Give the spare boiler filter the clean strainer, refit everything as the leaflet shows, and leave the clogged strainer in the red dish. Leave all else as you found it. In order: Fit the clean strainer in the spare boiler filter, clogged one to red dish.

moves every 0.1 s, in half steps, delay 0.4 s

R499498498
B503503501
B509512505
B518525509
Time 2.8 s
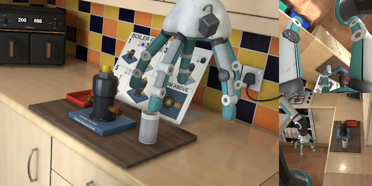C518 R527543383500600500444500583158t500410647i585472647m553573647r447573647l415472647e447422359

R498500507 B526536513
B532544516
B534548518
B535549518
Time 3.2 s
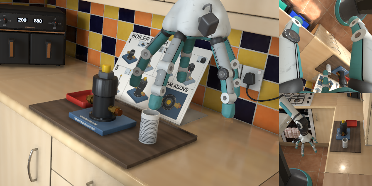C518 R527543389500600500443500582158t500410647i585472647m553573647r447573647l415472647e447422366

B533545517
B528538514
B521529511
B512518507
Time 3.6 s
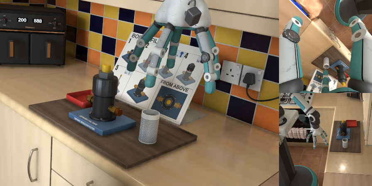C518 R525543421500600500439500579158t500410647i585472647m553573647r447573647l415472647e447422392

hold
hold
hold
hold
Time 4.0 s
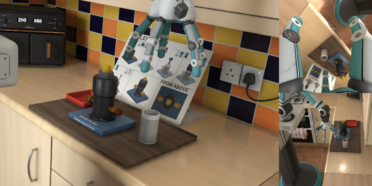C518 R522543442500600499436500577158t500410647i585472647m553573647r447573647l415472647e445422409

hold
hold
hold
hold
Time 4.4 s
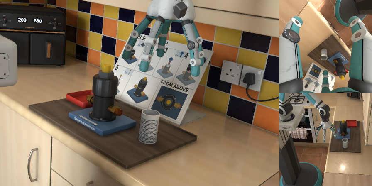C518 R523543440500600500436500577158t500410647i585472647m553573647r447573647l415472647e445422409

R493500504500506500500t500501500i499500500m499499500r501499500l501500500
R491500515500514500500t500504500i496501500m497496500r503496500l504501500
R485502528500516500500t500508500i493502500m496494500r504494500l507502500
R479502539500516500500t500510500i491503500m495492500r505492500l509503500
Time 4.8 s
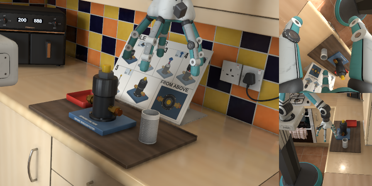C518 R522543441500600500436500577158t500410647i585472647m553573647r447573647l415472647e445422410

R472502550500516500500t500510500i490504500m494492500r506492500l510503500
R470504557502516499500t500508500i490504500m494492500r506492500l510504500
R467504561502516499500t500506500i490503500m494492500r506492500l510504500
R465504564501516502500t500505500i490503500m494491500r506491500l510504500
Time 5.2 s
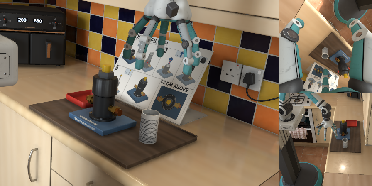C518 R520544447500600499444500583148t500418647i578474647m548566647r452566647l422474647e445422411

R465504564501516502500t500506500i490503500m494491500r506491500l510503500
R465506564502516499500t500507500i490503500m494491500r506491500l510503500
R465506564502516499500t500508500i489503500m493491500r507491500l511503500
R465504564501516502500t500508500i490503500m493491500r507491500l510503500
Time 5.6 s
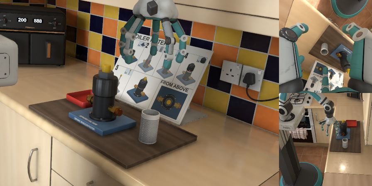C518 R513545460500600499455501589125t500428647i566479647m541556647r459556647l434479647e444423415

R467504563501516502500t500508500i496502500m497497500r503497500l504501500
R467504563502516499500t500508500i496502500m497497500r503497500l504501500
R467504563502516499500t500508500
R467504563501516502500t500502499i493502499m496494499r504494499l507502499
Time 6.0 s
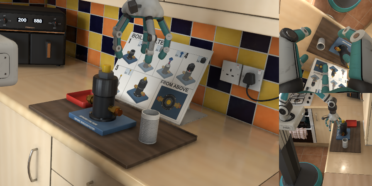C518 R506547475500600499466501594101t500437647i554482647m533545647r467545647l446483647e444424421

R467506561501516502500t500512497i480506495m488483495r512483495l521507495
R471506559503516501500t500502500i500499500m501500500r499500500l500500499
R471504556502516499500i505498501l494498501
R472504553500516500500i510497502m506509502r494509502
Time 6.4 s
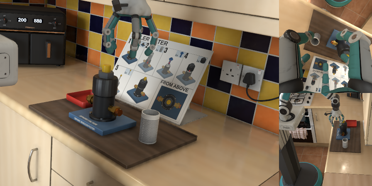C518 R499548489500600499478501597089t500446647i549484647m530542647r470542647l451484647e444426427

R472506553501516502500
R472506550503516501500
R472506550502516499500
R472506550502516499500
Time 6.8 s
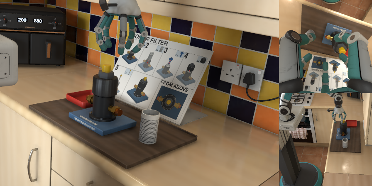C518 R492549502500600499490501599086t500448647i548484647m530541647r470541647l452484646e443429434

R475504546501516502500
R479504539501516502500
R485502528502516499500
R489500516502514499500
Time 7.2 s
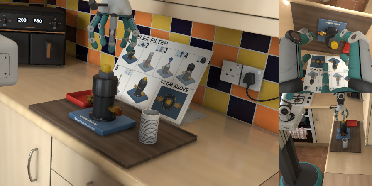C518 R486551514501600500502500600088t500448647i549484647m530542647r470542647l450484647e443432440

R493498507501510502500
hold
hold
hold
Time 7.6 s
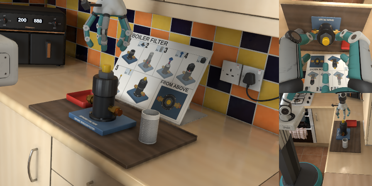C518 R483552521501600500513500599088t500448647i549484647m530542647r470542647l450484647e443434444

hold
hold
R500496493
hold
hold
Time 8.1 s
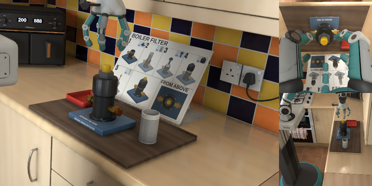C518 R483552521500600500515500599088t500448647i549484647m530542647r470542647l450484647e443434445

hold
R501512497t500503500i497501500m498497500r502497500l503501500
R502528496t500507500i494502500m496494500r504494500l506502500
R504542495t500510500i491503500m495492500r506492500l509503500
R504548495501500497500t500511500i489504500m494491500r506491500l511504500
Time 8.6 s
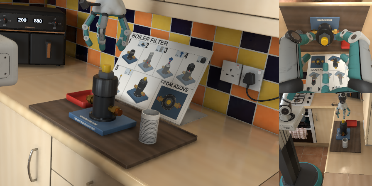C518 R483552521500600500515500599088t500448647i549484647m530542647r470542647l450484647e443434444

R501548494t500511500i489504500m493491500r507491500l512504500
R500542496t500511500i488504500m493490500r507490500l512504500
R501536497t500503499i496501499m498497499r502497499l504501499
R501528497t500510496i487504495m492489495r508489495l513504495
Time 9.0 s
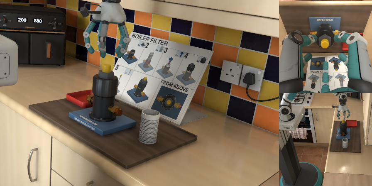C518 R484560521500600500515500599069t500458647i541487647m525535647r475535647l458486647e445437448

R501516497t500503500i498500500m499498500r501498500l502501500
R500504496t500501500i498501500m499498500r501498500l502501500
Rt500507498i489503496m494491496r506491496l511504496
Rt500500501i500500501m500500501r500500501l500500501
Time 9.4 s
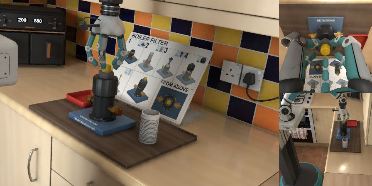C518 R484569521501600500515500599049t500467646i530490645m519526645r481526645l469490646e446440451

Rt500502502i499500502m499499502r500499502l501500502
Rt500500502i502500503r499501503l499499503
Rt500504500i498501501m498498501r501498501l502501501
Rt500505500i496502500m497496500r503497500l505502500
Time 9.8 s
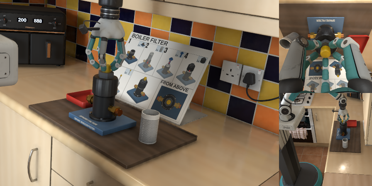C518 R484569521501600500515500599034t500474644i522493643m514519643r486519643l478493644e447441451

Rt500505500i496501500m497496500r503496500l505502500
Rt500505500i496501500m497496500r503496500l505501500
Rt500505500i495501500m497496500r503496500l505501500
Rt500505500i495501500m497496500r500501500l505502500
